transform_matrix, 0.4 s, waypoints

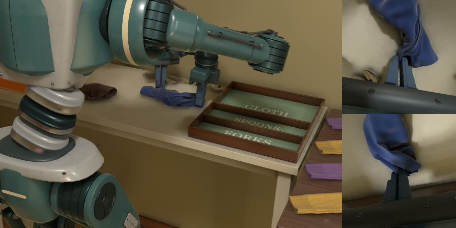R 462 -206 22, 1 10 -99, 100 -6 0, 2. L 524 -47 24, -5 1 -100, -60 80 3, 5. Base. Camera -886 -650 719, 82 33 -46, 38 -93 1
right matrix: 0.061 0.998 0.005 0.462 0.993 -0.061 0.100 -0.206 0.100 -0.001 -0.995 0.022; gripper: 0.002
left matrix: -0.802 -0.596 -0.047 0.524 -0.597 0.802 0.007 -0.047 0.034 0.034 -0.999 0.024; gripper: 0.005
base: 0.000 0.000 0.000

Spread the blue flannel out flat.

right matrix: 0.066 0.998 0.007 0.461 0.993 -0.067 0.098 -0.207 0.099 0.001 -0.995 0.022; gripper: 0.003
left matrix: -0.802 -0.596 -0.047 0.524 -0.596 0.803 0.007 -0.047 0.033 0.034 -0.999 0.027; gripper: 0.022
base: 0.000 0.000 -0.001
